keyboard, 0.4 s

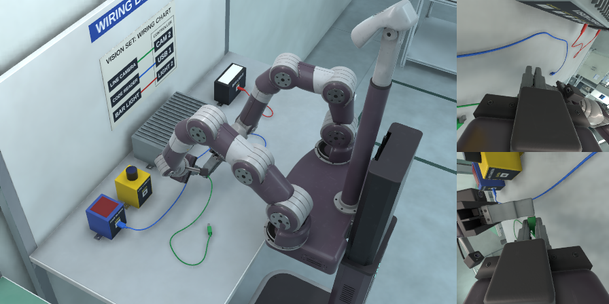R -51 1409 1295, -62 64 -45, 33 74 59, 14. L -87 1408 1310, 33 74 59, 37 -67 64, 7. Base. Camera 2312, 1 71 70, 100 -2 0

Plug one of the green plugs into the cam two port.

R> x14 L> f1 z12
